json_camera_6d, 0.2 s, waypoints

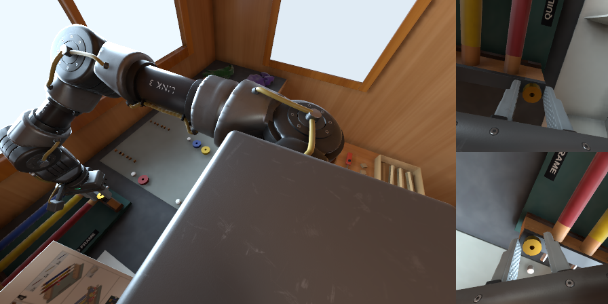R -435 151 608, 0 61 80, -99 13 -10, 35. L -598 386 428, 1 61 79, 87 38 -30, 35. Base. Head -64 53. Camera 705, 0 -61 -80
{"right": {"position": [-0.435, 0.151, 0.608], "rotation": [0.166, 0.785, -0.597, -0.986, 0.133, -0.100], "gripper": 0.035}, "left": {"position": [-0.598, 0.386, 0.428], "rotation": [0.487, -0.696, 0.528, 0.873, 0.384, -0.300], "gripper": 0.035}, "base": [0.000, 0.000, 0.000], "head": [-1.120, 0.919]}

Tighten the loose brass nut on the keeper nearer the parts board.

{"right": {"position": [-0.435, 0.151, 0.609], "rotation": [0.165, 0.785, -0.597, -0.986, 0.131, -0.100], "gripper": 0.000}, "left": {"position": [-0.598, 0.386, 0.428], "rotation": [0.487, -0.696, 0.528, 0.873, 0.384, -0.300], "gripper": 0.000}, "base": [0.000, 0.000, 0.000], "head": [-1.120, 0.919]}
